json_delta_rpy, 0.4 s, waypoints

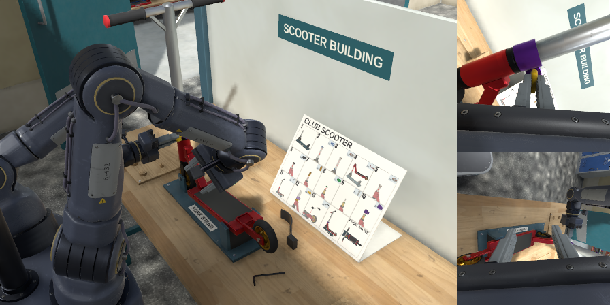R 369 -179 1107, 1 71 -71, 0 71 71, 54. L 602 177 975, 97 -26 0, -10 -40 91, 8. Base. Camera -204 -821 1723, 61 58 -54, 66 -75 -5

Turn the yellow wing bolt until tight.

{"right": {"position": {"x": 0.1, "y": -0.2, "z": -0.1}, "rotation": {"roll": -0.2, "pitch": -0.2, "yaw": 0.1}}, "left": {"position": {"x": 0.1, "y": -0.7, "z": -0.7}, "rotation": {"roll": 36.9, "pitch": -9.1, "yaw": -3.4}, "grip": 0.00}, "base": {"forward": -0.1, "left": -0.1, "turn_left": 0.0}}
